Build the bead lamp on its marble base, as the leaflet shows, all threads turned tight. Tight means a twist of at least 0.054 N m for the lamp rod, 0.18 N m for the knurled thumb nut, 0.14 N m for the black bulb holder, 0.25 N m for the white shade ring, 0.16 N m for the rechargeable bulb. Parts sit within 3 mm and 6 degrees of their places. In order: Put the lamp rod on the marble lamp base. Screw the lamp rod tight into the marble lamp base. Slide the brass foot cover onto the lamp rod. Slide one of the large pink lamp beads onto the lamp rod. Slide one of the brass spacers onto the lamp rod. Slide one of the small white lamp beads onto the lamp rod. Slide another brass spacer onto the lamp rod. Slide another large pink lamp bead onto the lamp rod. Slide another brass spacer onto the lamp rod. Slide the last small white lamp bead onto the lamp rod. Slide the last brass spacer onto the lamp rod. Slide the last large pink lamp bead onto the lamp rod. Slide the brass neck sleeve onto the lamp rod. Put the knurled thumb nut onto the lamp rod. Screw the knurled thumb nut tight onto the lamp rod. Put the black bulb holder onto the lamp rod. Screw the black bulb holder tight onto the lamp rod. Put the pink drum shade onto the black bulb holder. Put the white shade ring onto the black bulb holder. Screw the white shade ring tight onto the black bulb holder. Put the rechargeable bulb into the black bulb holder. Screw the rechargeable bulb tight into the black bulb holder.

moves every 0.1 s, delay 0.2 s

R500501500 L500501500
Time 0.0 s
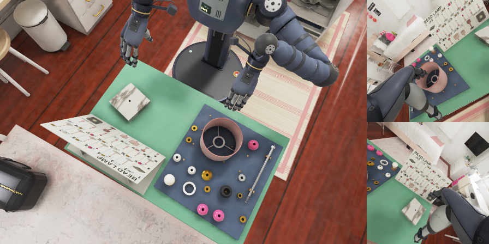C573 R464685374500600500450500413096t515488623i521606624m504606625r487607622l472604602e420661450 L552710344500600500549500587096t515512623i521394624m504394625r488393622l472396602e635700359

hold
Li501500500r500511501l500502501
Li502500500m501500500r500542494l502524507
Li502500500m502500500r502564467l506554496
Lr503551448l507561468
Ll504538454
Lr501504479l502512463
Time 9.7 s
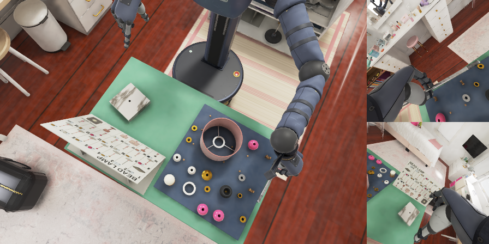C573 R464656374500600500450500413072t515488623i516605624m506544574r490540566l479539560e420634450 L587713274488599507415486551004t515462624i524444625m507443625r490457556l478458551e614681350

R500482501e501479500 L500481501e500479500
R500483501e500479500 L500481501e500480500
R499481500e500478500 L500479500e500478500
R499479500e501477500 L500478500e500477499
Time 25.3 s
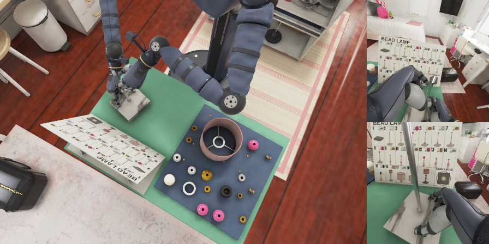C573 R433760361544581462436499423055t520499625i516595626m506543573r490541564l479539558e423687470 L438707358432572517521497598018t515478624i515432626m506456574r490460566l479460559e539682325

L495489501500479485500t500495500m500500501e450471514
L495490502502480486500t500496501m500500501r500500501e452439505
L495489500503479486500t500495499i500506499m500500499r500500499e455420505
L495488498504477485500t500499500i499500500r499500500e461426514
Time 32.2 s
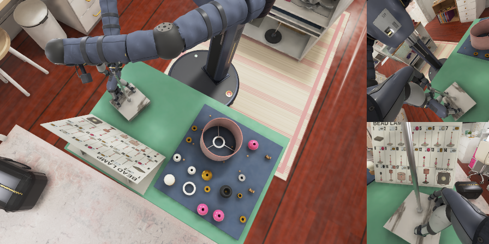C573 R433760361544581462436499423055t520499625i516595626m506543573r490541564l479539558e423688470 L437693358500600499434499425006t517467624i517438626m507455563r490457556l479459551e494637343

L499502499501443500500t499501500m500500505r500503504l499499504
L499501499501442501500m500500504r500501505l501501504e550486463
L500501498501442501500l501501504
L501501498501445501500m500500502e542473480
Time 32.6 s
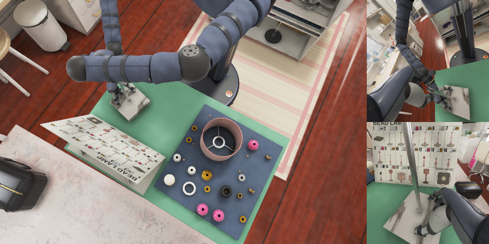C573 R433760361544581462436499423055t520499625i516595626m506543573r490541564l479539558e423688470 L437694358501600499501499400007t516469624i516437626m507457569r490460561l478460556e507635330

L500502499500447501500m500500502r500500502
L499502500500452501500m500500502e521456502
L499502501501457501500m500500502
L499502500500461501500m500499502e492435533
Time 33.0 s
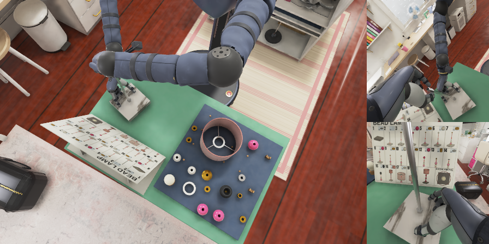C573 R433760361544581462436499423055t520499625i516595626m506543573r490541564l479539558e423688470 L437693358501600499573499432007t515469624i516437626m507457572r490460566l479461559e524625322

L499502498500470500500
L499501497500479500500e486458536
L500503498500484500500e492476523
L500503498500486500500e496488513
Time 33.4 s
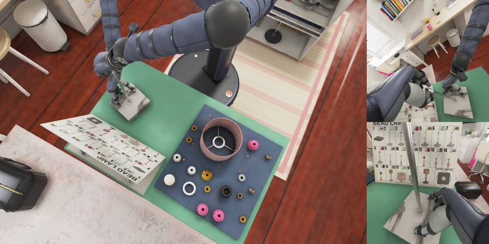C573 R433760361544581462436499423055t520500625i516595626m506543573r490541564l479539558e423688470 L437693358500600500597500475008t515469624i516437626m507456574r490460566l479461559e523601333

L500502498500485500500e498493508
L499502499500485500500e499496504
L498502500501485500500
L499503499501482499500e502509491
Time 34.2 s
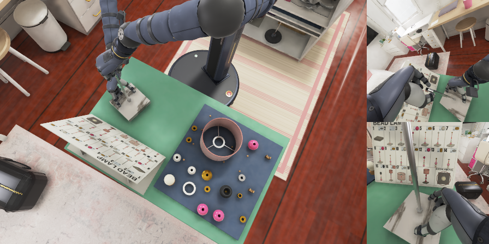C573 R433760361544581462436499423055t520499625i516595626m506543573r490541564l479539558e423688470 L437693358500600500595500532008t515469624i516437626m507456574r490460566l479461559e520598337

L498503500500445500500e470535501
L499503498500443499500e468543502
L500503498500443499500
L500503499500443499500
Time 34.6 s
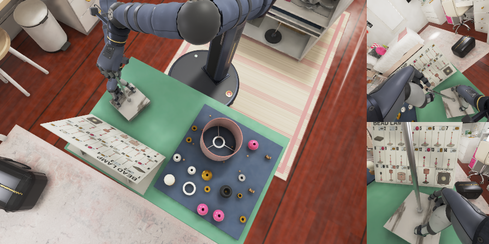C573 R433760361544581462436499423055t520499625i516595626m506543573r490541564l479539558e423688469 L437693358499600500545500589008t515469624i516437626m507456574r490460566l479461559e509607339

L499503501500443499500e470515527
L499504500501443499500e473515527
L499503499501443499500e478519522
L499502499501443500500e483533511
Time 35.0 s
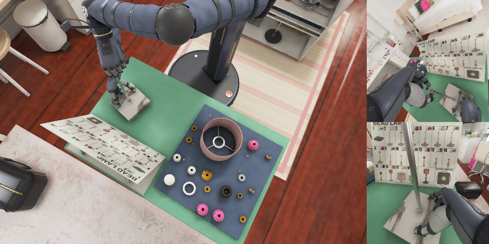C573 R433760361544581462436499423055t520499625i516595626m506543573r490541564l479539558e423688470 L437693358499600500453500588008t515469624i516437626m507456574r490460566l479461559e493620349

L499502499500458500500e490533503
L500504498500481499500
hold
hold
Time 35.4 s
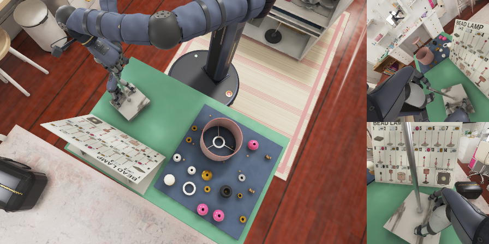C573 R433760361544581462436499423055t520499625i516595626m506543573r490541564l479539558e423688470 L437693358500600500412500548008t515469624i516437626m507456574r490460566l479461559e489630352

Lt500496501i500506500
L499502498
L499502498500501500500t499495500i500507500
Lt500494499i500502499
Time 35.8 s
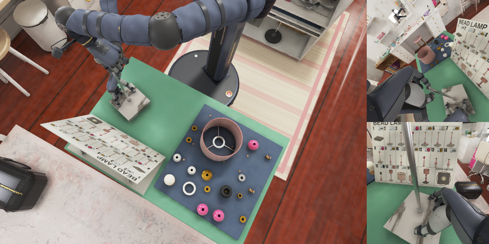C573 R433760361544581462436499423055t520499625i516595626m506543573r490541564l479539558e423688470 L437693358500600500412500547005t515468625i516439626m507456574r490460566l479461559e489631352

L499502498501501500500t500494499
L499502498501501500500t500495500
L499502499500501500500t500497499i501508498
L499502499500505500500t501492497i502515496m500500497r500499498l500500498
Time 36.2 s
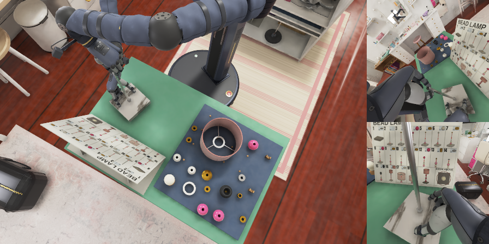C573 R433760361544581462436499423055t520499625i516595626m506543573r490541564l479539558e423688470 L437693358500600500413500549000t515463625i516441626m507456574r490460566l479461559e489631352

L499502498500524500500t502485494i504520493r500500497e505485496
L499502498500545500500t502484494i504520493m500500497l501500497
L498502499500555500500m500500497r500500497
L498502498500557500500t502484494m500500497r500500497l501499497e522477480
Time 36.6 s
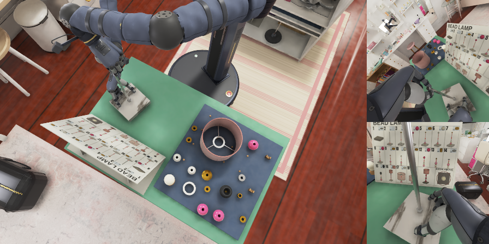C573 R433760361544581462436499423055t520499625i516595626m506543573r490541564l479539558e423688470 L437693358500600500427500568000t515462624i518443626m507456572r490460564l479461558e490629351

L498502498500557500500i499519492m500500497r500500497
L498502499500557500500t506484494i498517492m500500497r500500497l500500498e531481474
L499502499501557500500t508484494m500500497r500500497l500500498
L499502499501557500500e539491470
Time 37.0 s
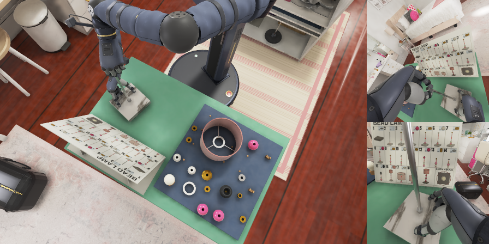C573 R433760361544581462436499423055t520499625i516595626m506543573r490541564l479539558e423688470 L437693358500600499502501600000t511461624i521446626m507456568r491460561l479460554e499620342

L500502498500556500500t510483494i503516494m500500497r499499498l500499498
L500502499500555500500
L499502499501552500500e539504476
L499502499501548500500t504483493i501517493m500499499r500499499l500499499
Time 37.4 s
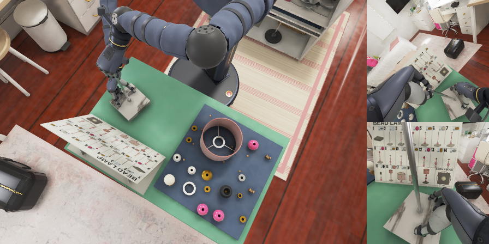C573 R433760361544581462436499423055t520499625i516595626m506543573r490541564l479539558e423688470 L437693358500600499582500558000t516462624i518444626m507456564r490459558l479460552e518618327

L498502500501543500500
L498502500501537500500
L499502499501533501500t501484494r500499499e511505494
L499502499500532501500
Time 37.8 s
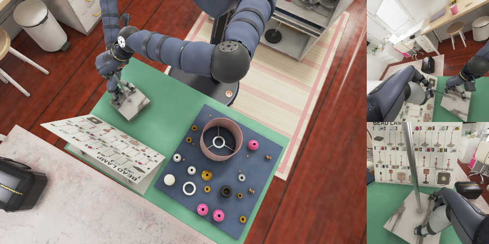C573 R433760361544581462436499423055t520499625i516595626m506543573r490541564l479539558e423688470 L437693358501600500600499503000t518462624i516444626m507455563r490459557l478459551e527620322

L498502499500533500500t501485494i503515494r500499499e504531491
L498502499500534500500t500486495i502513495r500499499
L499502498501535500500t500487496i502511496
L499502499500539500500t499486495i502513495
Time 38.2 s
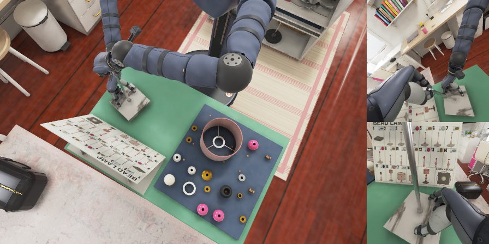C573 R433760361544581462436499423055t520499625i516595626m506543573r490541564l479539558e423688470 L437693358500600500590500457000t518463624i516445626m507455563r490458556l478459551e530627319

L498502499500545500500t500484494i503515494
L498503499500550499500t500482493i503517493e465517516
L498502499500554499500t499482493
L498502499499556500500e451505529
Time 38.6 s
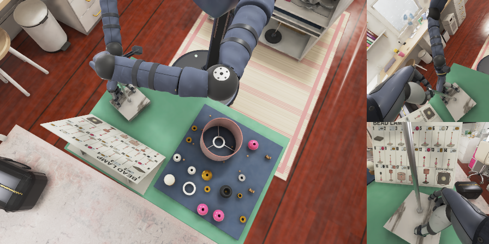C573 R433760361544581462436499423055t520499625i516595626m506543573r490541564l479539558e423688470 L437693358500600500550500413000t518463624i516445626m507455563r490457556l478459551e525640319

L498503499500557500500t498483494
L499502499499558499500
L498502499499558499500e454495545
L498502500499556499500e460489544
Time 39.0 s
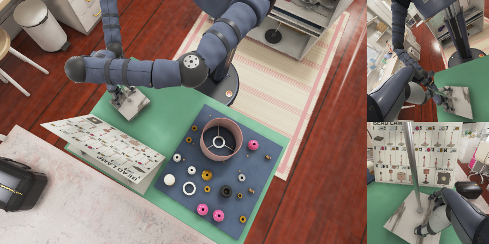C573 R433760361544581462436499423055t520499625i516595626m506543573r490541564l479539558e423688470 L437693358499600501471501404000t518462624i516444626m507455563r490457556l478459551e506644331

L498502500498551499500e470478539
L498502500498547499500e479471534
L498502499498531499500
L498502499499513499500
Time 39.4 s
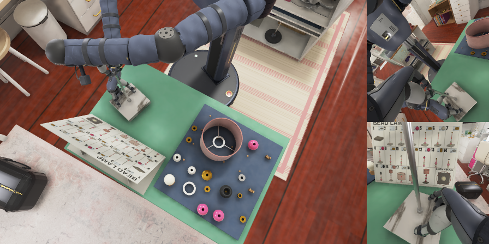C573 R433760361544581462436499423055t520499625i516595626m506543573r490541564l479539558e423688470 L437694358499600501412500453000t518462624i516444626m507455563r490457556l478459551e491640347

Lt497484494
hold
Lt497486494i503515494
Lt499494498i501507498
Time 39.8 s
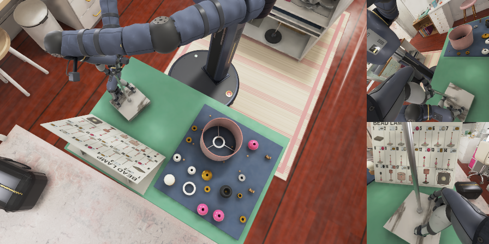C573 R433760361544581462436499423055t520499625i516595626m506543573r490541564l479539558e423688470 L437694358500600501404500471000t518462624i516444626m507455563r490457556l478459551e488636352

Lt500501500i500499500
L498502500499499500500t500502500i499498500
L498502499499497500500t500503500i500497500
L499502498498480500500t500504500i500497500
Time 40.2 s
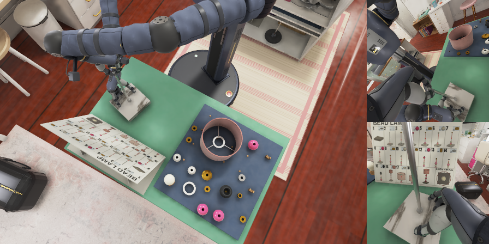C573 R433760361544581462436499423055t520499625i516595626m506543573r490541564l479539558e423688470 L437693358500600501404500471000t519463624i516442626m507455563r490457556l478459551e488636352

L500502497499459500500t498505500i499495499m500502503r500501504l500500502
L500502497500446499500i499496499m500501504r500501503l500501503
L500502497500443499500t497502500i499498500m500501508r500502507l501502506
L500501497500443500500r500501504e542494456
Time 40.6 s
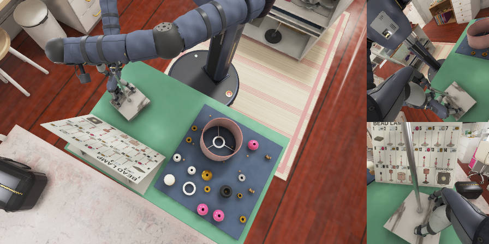C573 R433760361544581462436499423055t520499625i517595626m506543573r490541564l479539558e423688470 L437694358499600500423499436006t518468624i516438625m507456565r490458557l478459552e490637348

L500501498500442500500l500500503
L500501498501442500500m499500502r500500502l500500502e551486462
L500502498501443501500m499500502l500500502
L500502498500444501500m500500502r500500502e544474478
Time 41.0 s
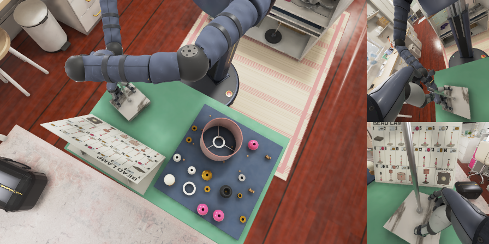C573 R433760361544581462436499423055t520499625i517595626m506543573r490541564l479539558e423688470 L437694358501600499497499400008t515469624i515437626m507457571r490459562l479460557e506636331

L500502499500446501500m500500502r500500502l500500501
L500501500501451501500e524458499
L499502500501456501500
L499502500500460500500r500500501
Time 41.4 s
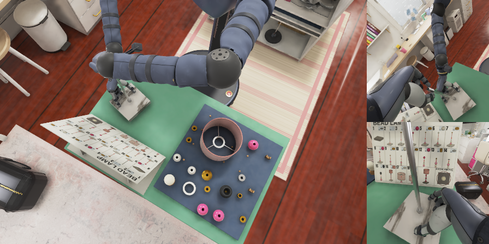C573 R433760361544581462436499423055t520499625i517595626m506543573r490541564l479539558e423688470 L437694358500600499570499429008t515469624i515437626m506457574r490459565l478460559e524626321

L499502499500468500500e486438539
L499502498500478500500e485452538
L500502497500484500500e490471527
L500502498500485500500e495485515
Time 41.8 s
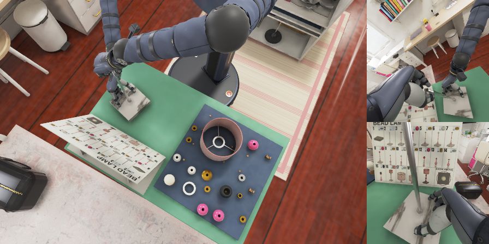C573 R433760361544581462436499423055t520499625i517595626m506543573r490541564l479539558e423688470 L437693358500600500597500474008t515469624i515437626m506457574r490459566l478460559e523603331

L500502498500485500500e498492508
L499502499500485500500e498495506
L498503499500485500500e500500500
L498503499500484500500e503507492
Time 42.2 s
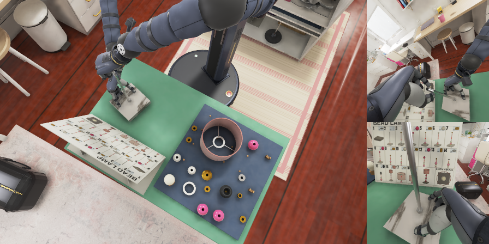C573 R433760361544581462436499423055t520499625i517595626m506543573r490541564l479539558e423688470 L437693358500600500600500495008t515469624i515437626m506457574r490459566l478460559e520595339

L499503499500473500500e501514488
L499502498500460500500
L499502499500452500500e480506510
L498502500500448500500e474515508
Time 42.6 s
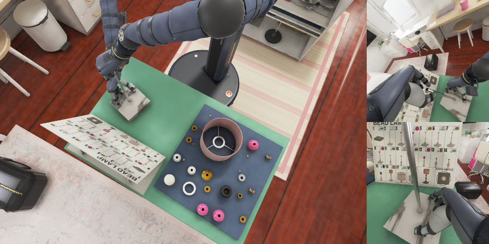C573 R433760361544581462436499423055t520499625i517595626m506543573r490541564l479539558e423688470 L437694358500600500596500529008t515469624i515437626m506457574r490459566l478460559e520598337

L498502499500446500500e470528505
L499503498500444499500e469540502
L500504499501443499500e467539509
L500504500501443499500
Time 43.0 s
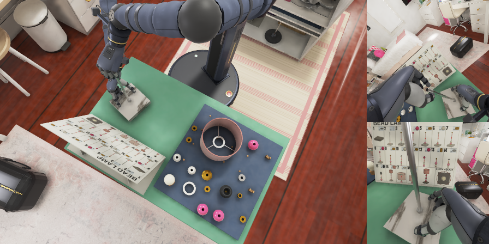C573 R433760361544581462436499423055t520499625i517595626m506543573r490541564l479539558e423688470 L437693357499600500539501592008t515469624i515437626m506457574r490459566l478460559e507610339

L499503500500443499500e469516527
L499503500500443499500e473513528
L499503500501443499500
L499502499501443499500e482530514
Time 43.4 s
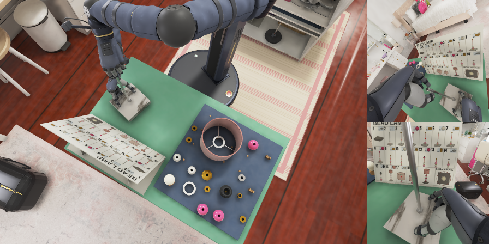C573 R433760361544581462436499423055t520499625i517595626m506543573r490541564l479539558e423688470 L437693358499600499467500594008t515469624i515437626m506457574r490459566l478460559e497618345

L499502498500454499500e488531507
L500503498500476499500
hold
hold
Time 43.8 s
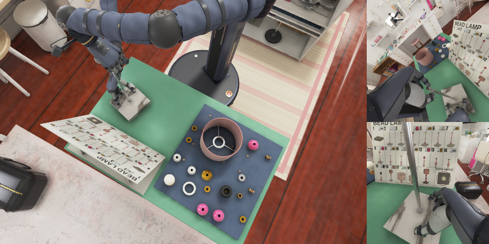C573 R433760361544581462436499423055t520499625i517595626m506543573r490541564l479539558e423688470 L437693358501600500412501547008t515469624i515437626m506457574r490459566l478460559e488631352

hold
Lt500495500i501507500
hold
L499503498500501500500t500495500i501507499
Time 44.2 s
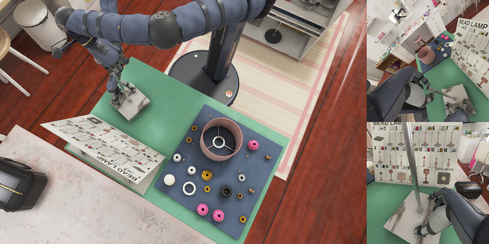C573 R433760361544581462436499423055t520499625i517595626m506543573r490541564l479539558e423688470 L437693358501600500412501547007t515469624i515437626m506457574r490459566l478460559e488631352

Lt499496500i500503499
L499502499500501500500t499496500i500502499
Lt500499499i501503499
L498502499500501500500t501494498i502510497m500500499r500500499
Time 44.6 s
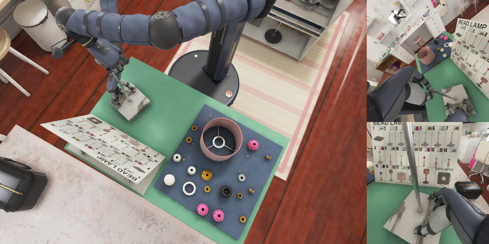C573 R433760361544581462436499423055t520499625i517595626m506543573r490541564l479539558e423688470 L437693358500600500412501548000t515464625i516442626m506457574r490459566l478460559e489631352

L498502498501505500500t502488495i503516494m500500497r500500497l500500498
L499502499501524501500t502484494i503520492l501500497e507480496
L499502499500545501500m500500497r500500497
L499502498500555500500m500500497r500500497l501499498e517472486
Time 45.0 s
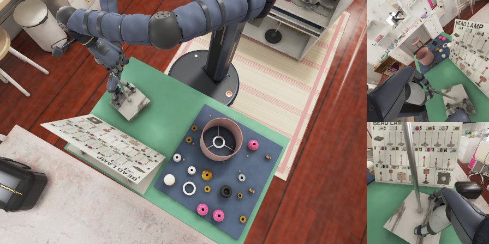C573 R433760361544581462436499423055t520499625i517595626m506543573r490541564l479539558e423688470 L437694358500600500416500554000t515462624i516443626m506456572r490459564l478460558e489631352

L498502498500557499500i503518493m500500497l500500498
L498502498500557500500m500500497r500500497l500500498
L498502499500557500500m500500497l500500498
L498502499500557500500m500500497r499500497l500499498
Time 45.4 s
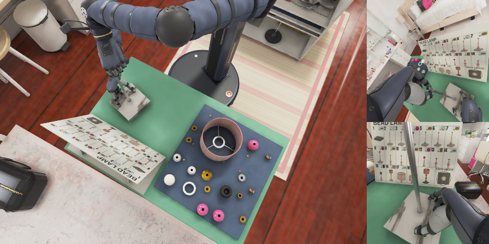C573 R433760361544581462436499423055t520500625i516596626m506543573r490541564l479539558e423688470 L437694358500600500491500600000t515462624i516443626m506456569r491460561l479460555e498619343

L498502499501557500500
L498502499501556500500m500500497r500499498l500499498e542497469
L498502500501556500500
L498502500500552500500e538503477
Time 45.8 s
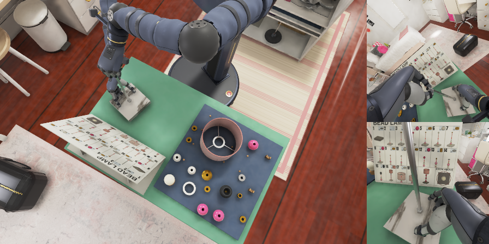C573 R433760361544581462436499423055t520499625i516595626m506543573r490541564l479539558e423688470 L437694357500600500561500580000t515463624i516444626m506456566r490460558l478459553e510617333

L499502500501548500500m500499498r500499499l500499499
L499502500501543500500e524502488
L498502500501537501500
L498502500501533501500r499499499
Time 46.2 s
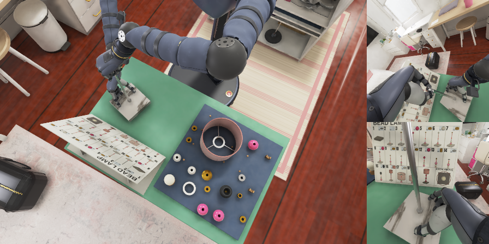C573 R433760361544581462436499423055t520499625i516595626m506543573r490541564l479539558e423688470 L437694357501600500599499517000t515463624i516444626m506455563r490458557l478458551e525618323

L498502500500532500500e507519492
L498502500500533500500t503486495i503515494e506531490
L499502500500534500500t503484494i503516493
L499502499501535500500i503516494
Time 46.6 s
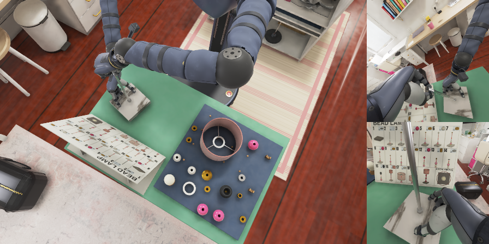C573 R433760361544581462436499423055t520499625i516595626m506543573r490541564l479539558e423688470 L437694358500600499593500463000t515464624i516445625m506455563r490457556l478458551e530627319

L499502500500539499500t503483494
L499502500500545499500
L499502500500550500500e468519514
L499502500500554500500
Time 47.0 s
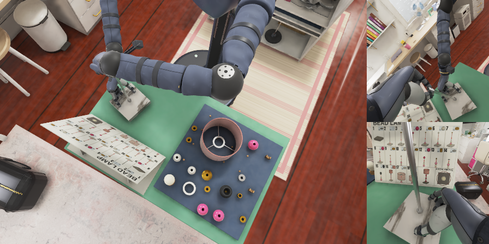C573 R433760361544581462436499423055t520499625i516595626m506543573r490541564l479539558e423688470 L437694357500600499565500424000t516464624i517445626m506455563r490457556l478458551e527637318

L500503500500556499500e452505529
L500503499500557499500
L499502499499558499500
L499502499499557499500e455495544
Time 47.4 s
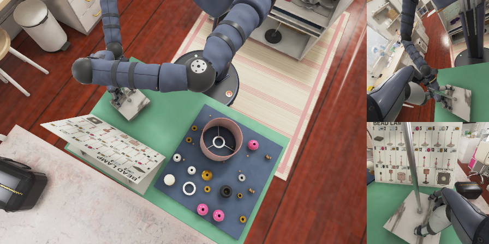C573 R433760361544581462436499423055t520499625i516595626m506543573r490541564l479539558e423688470 L437694358499600501491501400000t517463624i517445626m506455562r490457556l478458551e511643327

L500502499498555499500
L500502498498551500500t499483494i502516493e472480536
L499502498498547499500e479471533
L499502497498531499500
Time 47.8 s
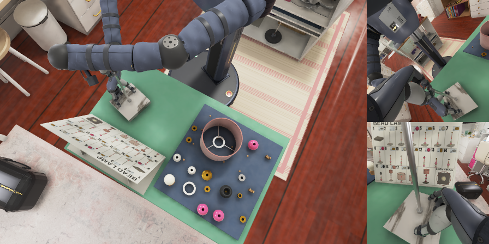C573 R433760361544581462436499423055t520499625i517595626m506543573r490541564l479539558e423688470 L437694358499600501421500439000t518463624i517445626m506455562r490457556l478458551e493643344

L499502497499513499500
L499502497499503500500t497484494
hold
Lt496489496i502513495
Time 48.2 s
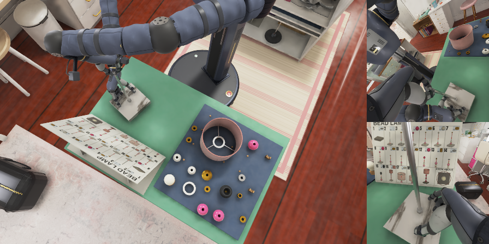C573 R433760361544581462436499423055t520499625i517595626m506543573r490541564l479539558e423688470 L437694358500600501404500471000t518463624i516444625m506455563r490457556l478458551e488636352

Lt497493498i501508497
Lt499497499i501504499
L499502498500499500500t501500500i500500499
Lt501502500i500499500
